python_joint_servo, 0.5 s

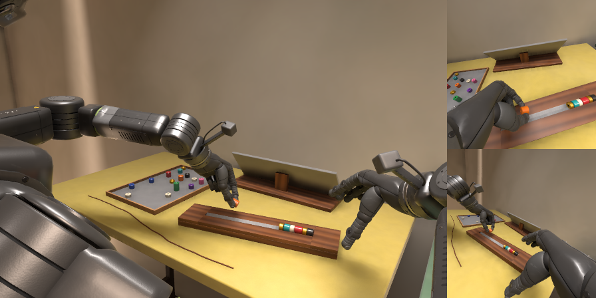R joints 48 53 -9 91 102 -73 -12, 545 -293 134, 1 58 -81, 81 47 35, 96, tips 15 -12 123, 21 106 124, 4 106 125, -13 107 122, -28 104 102. L joints 103 22 -95 95 56 -69 110, 599 -15 68, 7 -41 -91, -94 -34 8, 5, tips 15 -34 125, 15 -63 125, 7 -44 71, -10 -41 63, -22 -39 58. Torso joints 169. Base. Camera -7 -450 407, 76 59 -27, 61 -79 0
right.servo_j([0.829, 0.924, -0.164, 1.592, 1.779, -1.276, -0.206])
right.gripper.move(0.096)
right.move_thumb(0.015, -0.012, 0.123)
right.move_index(0.021, 0.106, 0.124)
right.move_middle(0.004, 0.106, 0.125)
right.move_ring(-0.013, 0.107, 0.122)
right.move_little(-0.028, 0.104, 0.102)
left.servo_j([1.800, 0.380, -1.656, 1.658, 0.971, -1.210, 1.920])
left.gripper.move(0.005)
left.move_thumb(0.015, -0.034, 0.125)
left.move_index(0.015, -0.063, 0.125)
left.move_middle(0.007, -0.044, 0.071)
left.move_ring(-0.010, -0.041, 0.063)
left.move_little(-0.022, -0.039, 0.058)
torso.move(0.169)
base.move(0.000, 0.000, 0.000)

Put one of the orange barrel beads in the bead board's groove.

right.servo_j([0.829, 0.924, -0.164, 1.594, 1.779, -1.275, -0.204])
left.servo_j([1.635, 0.254, -1.642, 1.554, 0.658, -0.955, 2.110])
left.gripper.move(0.000)
left.move_thumb(0.015, -0.036, 0.124)
left.move_index(0.015, -0.061, 0.125)
left.move_middle(0.007, -0.043, 0.070)
left.move_little(-0.021, -0.039, 0.057)
